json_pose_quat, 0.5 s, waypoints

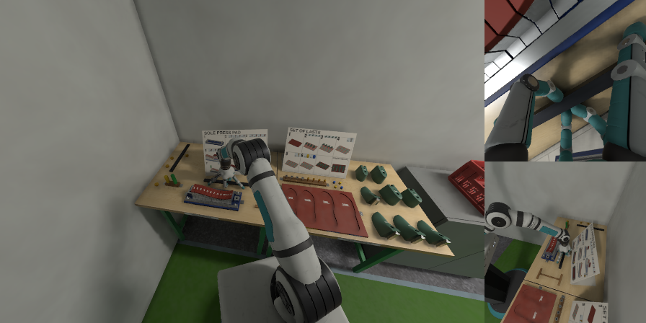R 696 111 801, -1 -1 -100, 94 -35 -1, 21, tips 0 -19 132, 112 -36 130, 9 16 131, -9 16 132, -110 -36 132. Base. Camera 24 169 1634, 70 -16 -69, -23 -97 0
{"arm": {"position": [0.696, 0.111, 0.801], "rotation": [0.000, -0.822, -0.569, 0.005], "gripper": 0.021, "thumb": [0.000, -0.019, 0.132], "index": [0.112, -0.036, 0.130], "middle": [0.009, 0.016, 0.131], "ring": [-0.009, 0.016, 0.132], "little": [-0.110, -0.036, 0.132]}, "base": [0.000, 0.000, 0.000]}

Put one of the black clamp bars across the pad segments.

{"arm": {"position": [0.653, 0.128, 0.881], "rotation": [-0.004, -0.850, -0.526, -0.003], "gripper": 0.007, "thumb": [0.000, -0.005, 0.121], "index": [0.114, -0.037, 0.128], "middle": [0.004, 0.005, 0.123], "ring": [-0.005, 0.004, 0.123], "little": [-0.113, -0.037, 0.129]}}
